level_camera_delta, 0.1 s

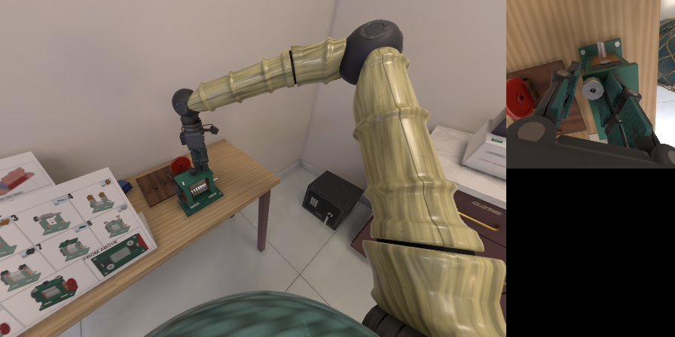R -206 417 530, -1 100 -1, 19 -1 -98, 35. Camera 1359, 0 65 76, 100 0 0

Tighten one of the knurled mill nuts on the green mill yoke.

R500493500500496500500
